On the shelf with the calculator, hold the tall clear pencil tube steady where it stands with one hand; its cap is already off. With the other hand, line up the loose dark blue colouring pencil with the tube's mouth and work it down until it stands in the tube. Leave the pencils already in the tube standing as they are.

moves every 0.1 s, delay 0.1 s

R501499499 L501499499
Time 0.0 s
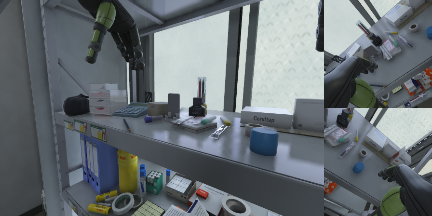C508 R541487282500600501562500578096t515488623i521606624m504606625r487607622l472604602e554493218 L477487328501600500439501421096t515512623i521394624m504394625r487393622l472396602e427502289

R501497499e499497500 L501496499
R501490499e500490500 L501489499e500490500
R501482499e500483501 L502482499e500483500
R502477499e498480502 L502477499e501479500
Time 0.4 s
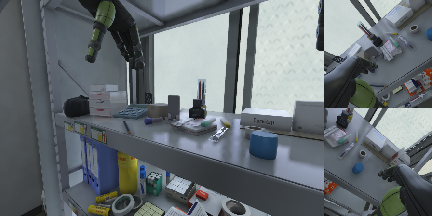C508 R540487282500600501562499578096t515488623i521606624m504606625r487607622l472604602e553494218 L477487328501600500439501421096t515512623i521394624m504394625r487393622l472396602e427502289

R502477499e497479502 L501477499e501479500
R501481499e500480499 L501481499e498481501
R500488499e503485498 L501488499e496487501
hold
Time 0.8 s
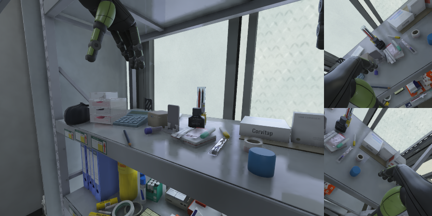C508 R541487282500600501562500578096t515488623i521606624m504606625r487607622l472604602e553494218 L477487327501600500439500421096t515512623i521394624m504394625r487393622l472396602e427502289

hold
hold
hold
hold
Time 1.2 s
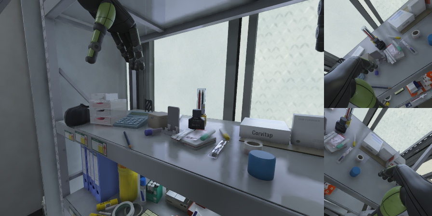C508 R540487282500600501562500578096t515488623i521606624m504606625r487607622l472604602e554493218 L477487328501600500439501421096t515512623i521394624m504394625r487393622l472396602e427502289

hold
Li498500500m500512501r500507501l500501500
Li496500500m500543488r500533498l502518507
Li495500500m501558464r502561474l505549500
Lm502542455r502553453l507562474
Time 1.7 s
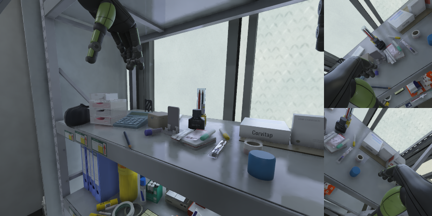C508 R540487282500600501562500578096t515488623i521606624m504606625r487607622l472604602e553493218 L477487328501600500439500421086t515512623i518395624m504427619r487418621l473408607e427502289

Li498500500m502518467r504528453l505542452
Ll503514463
Lm500502493r500501492l500498483
Lm500500496r500500498l500499495
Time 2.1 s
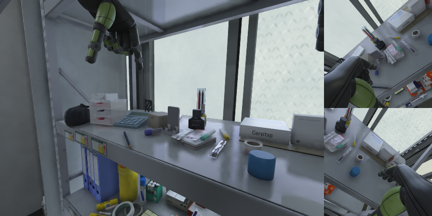C508 R540487282500600501562500578096t515488623i521606624m504606625r487607622l472604602e553493218 L477487328501600500439500421071t515512623i515395624m506457578r490461570l479462564e427502289

L500500499501500499500t500490501i500510501r500499496l500499497
L498501500503499496500t500488501i500511501
L495503500506499493500t500487500i500513499
L492506500509499490500t500490496i500513489
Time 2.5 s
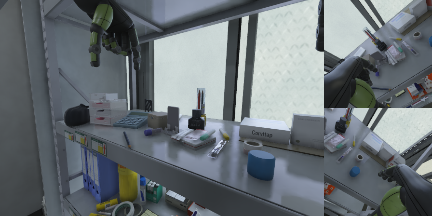C508 R540487282500600501562500578096t515488623i521606624m504606625r487607622l472604602e553493218 L476488328505600503440505420056t515502624i515405625m506457575r490460566l478461560e424503289

L490508500511498488500t500489490i500515483
L490509500512498487500t501488484i501511486
L491510500513498486500t501490486i502510493
L492510501513498486500t501488492i502510498
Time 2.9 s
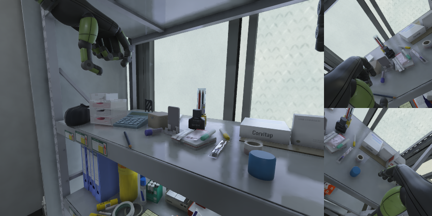C508 R540487282500600501562500578096t515488623i521606624m504606625r487607622l472604602e554493218 L473492330523595521445530422031t516486611i516423608m506457575r490460566l478461560e410513290

L492510501512498487500t500490497i500505499
L492510501512498487500t501490499i500505500
L492511502512499486500t500501500i500502500m500500499l501500499
L491511502512499486500t500497498i501508497m500500497r500500498l501500498
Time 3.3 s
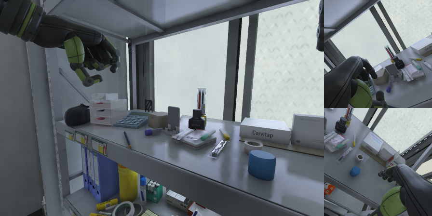C508 R541487282500600501562500578096t515488623i521606624m504606625r487607622l472604602e554493218 L469497331541583539457555429015t517474606i517432607m506457575r490460566l478461560e398530294

L491511502512498487500t500499500i500502500m500500499r500501500l500501500
L492511502512498487500m500500501r500500501
L494512502512498487500t500498500i500502500m500500501r500500501
L495512504512499487500t501490497i502510496m500500498r500499498l501499498
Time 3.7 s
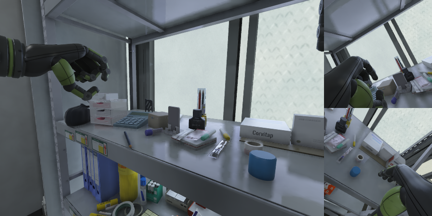C508 R541487282500600501562499578096t515488623i521606624m504606625r487607622l472604602e554493218 L466501333556563554472575440012t517473606i518435607m506457574r490460566l478461560e394551304

L500515510512501488500t501499500i500499500m500500501r500499500l501499500
R502500500 L509519520511504489500t500502501i499496502r500500501
L519522528510508493500
R502500500 L528521533507511498500e533548520
